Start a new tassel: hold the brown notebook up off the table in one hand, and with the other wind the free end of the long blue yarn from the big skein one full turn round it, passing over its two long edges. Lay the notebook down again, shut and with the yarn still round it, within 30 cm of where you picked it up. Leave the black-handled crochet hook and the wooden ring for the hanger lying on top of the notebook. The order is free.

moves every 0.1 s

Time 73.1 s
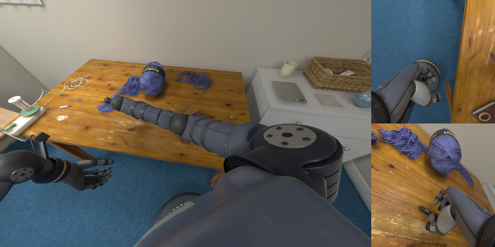C554 R431652376500600500531500595014t517526606i518567608m506544574r490540566l478539559e498601321 L427624287570557543549418530034t515478625i521429626m504428626r488428622l473426609e373573202 E465553

R499499500
hold
hold
R509505498500501500500
R517510497500503500500
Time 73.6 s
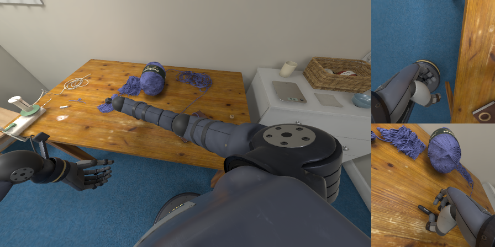C554 R433653376500600500532500595014t517526606i518567608m506544574r490540566l478539559e500602321 L427624287570557543549418529034t515478625i521429626m504428626r488428622l473426609e373573202 E465553

R516515497
R510517498
R504515499500501500500
R501511500
R499506499
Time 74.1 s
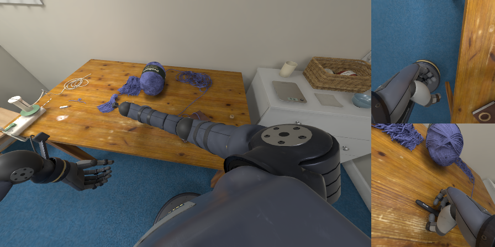C554 R437661375500600500534500594014t517526606i518567608m506544574r490540566l478539559e503607320 L427624287570557543549418530034t515478625i521429626m504428626r488428622l473426609e373573202 E465553

R500502499
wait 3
R500501500
R500502500
R500503500i499500500
R500503500
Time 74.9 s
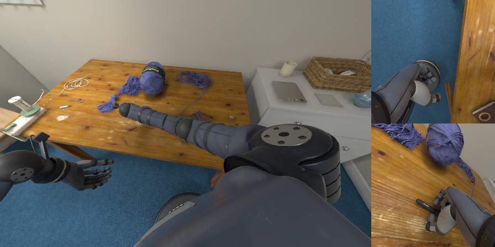C554 R437661375500600500534500594014t517526606i518567607m506544574r490540566l478539559e503607319 L427624287570558543549418529034t515478625i521429626m504428626r488428622l473426609e373573202 E465553

hold
Ri499501501
hold
hold
Rt501505500i500496501
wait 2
Ri500496500
